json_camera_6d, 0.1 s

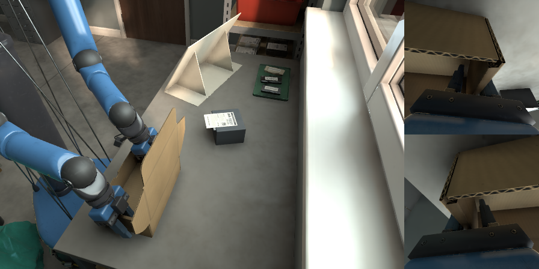R -204 259 743, 39 76 51, 27 -63 73, 36. L -138 93 908, 42 68 60, 27 -73 63, 36. Base. Camera 738, 0 -71 -71
{"right": {"position": [-0.204, 0.259, 0.743], "rotation": [-0.879, 0.148, 0.453, 0.269, -0.630, 0.728], "gripper": 0.036}, "left": {"position": [-0.138, 0.093, 0.908], "rotation": [-0.864, 0.103, 0.494, 0.274, -0.726, 0.631], "gripper": 0.036}, "base": [0.000, 0.000, 0.000]}

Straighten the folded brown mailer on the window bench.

{"right": {"position": [-0.200, 0.266, 0.749], "rotation": [-0.881, 0.153, 0.448, 0.261, -0.632, 0.730], "gripper": 0.010}, "left": {"position": [-0.136, 0.101, 0.913], "rotation": [-0.863, 0.103, 0.494, 0.274, -0.726, 0.631], "gripper": 0.014}, "base": [0.000, 0.000, 0.000]}
